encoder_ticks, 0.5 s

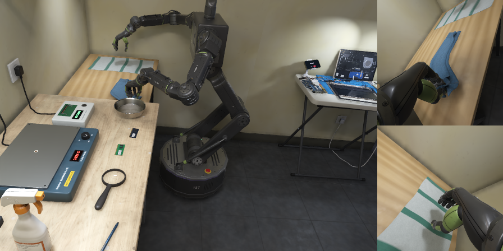R joints 63 65 -69 93 58 -56 37, 557 -381 134, 0 1 -100, 100 -8 0, 50, tips 15 15 124, 21 79 125, 4 79 126, -12 80 122, -28 82 109. L joints 32 53 -54 115 50 -50 9, 430 149 47, 5 -5 -100, -71 70 -7, 0, tips 16 -33 123, 21 -48 125, 4 -45 124, -13 -47 122, -28 -49 109. Torso joints 412. Base. Camera 333 1665 876, -13 -82 -56, -99 9 10
2767,2787,1266,3101,2705,1412,2472,50,15,15,124,21,79,125,4,79,126,-12,80,122,-28,82,109,2415,2648,1436,3359,2618,1480,2149,0,16,-33,123,21,-48,125,4,-45,124,-13,-47,122,-28,-49,109,412,0,0,2048

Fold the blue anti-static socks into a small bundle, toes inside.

2767,2788,1266,3102,2705,1413,2472,50,15,14,124,21,80,125,4,79,125,-12,80,122,-28,82,109,2456,2635,1435,3366,2654,1433,2135,0,22,-74,101,17,-23,110,5,-34,117,-13,-47,122,-28,-49,109,412,0,0,2048
